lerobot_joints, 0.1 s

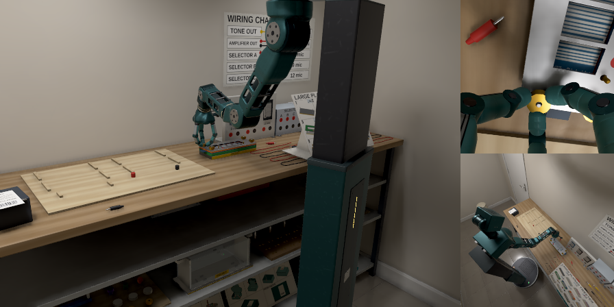R joints 20 30 78 -11 -69 -164, 572 -201 55, 0 0 -100, -81 59 0, 17, tips 0 -16 150, 16 9 150, -14 8 151. Torso joints 743. Base. Camera -476 1026 503, 57 -77 -29, -80 -60 2
{"j1.pos": 20.2, "j2.pos": 30.3, "j3.pos": 77.6, "j4.pos": -10.5, "j5.pos": -69.1, "j6.pos": -164.0, "grip.pos": 11, "thumb_x.pos": 0.0, "thumb_y.pos": -15.7, "thumb_z.pos": 150.2, "index_x.pos": 15.5, "index_y.pos": 9.0, "index_z.pos": 150.5, "middle_x.pos": -14.0, "middle_y.pos": 8.1, "middle_z.pos": 150.7, "t1.pos": 742.7, "forward.pos": 0.0, "left.pos": 0.0, "turn_left.pos": 0.0}

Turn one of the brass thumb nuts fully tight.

{"j1.pos": 18.0, "j2.pos": 31.6, "j3.pos": 75.2, "j4.pos": -21.9, "j5.pos": -73.1, "j6.pos": -146.1, "grip.pos": 14, "thumb_x.pos": 0.0, "thumb_y.pos": 10.1, "thumb_z.pos": 133.3, "index_x.pos": -19.4, "index_y.pos": -12.0, "index_z.pos": 121.6, "middle_x.pos": 19.9, "middle_y.pos": -11.9, "middle_z.pos": 121.8, "t1.pos": 742.8, "forward.pos": 0.0, "left.pos": 0.0, "turn_left.pos": 0.0}
